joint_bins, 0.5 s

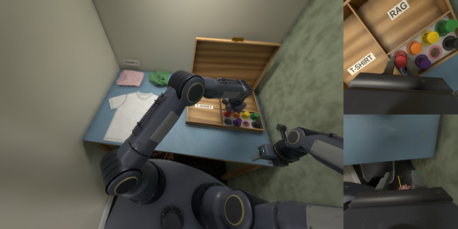R joints 1 3 -18 131 -27 43 -10, 290 -320 122, 0 0 -100, 15 -99 0, 60. L joints -35 72 5 56 -29 53 22, 558 -182 72, 21 -12 -97, -50 -87 0, 31. Torso joints 465. Base. Head 17 57. Camera 39 19 705, 52 16 -84, 29 -96 0

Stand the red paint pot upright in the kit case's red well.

128 128 128 128 128 128 128 139 129 131 127 130 127 122 129 64 128 128 128 128 128 128
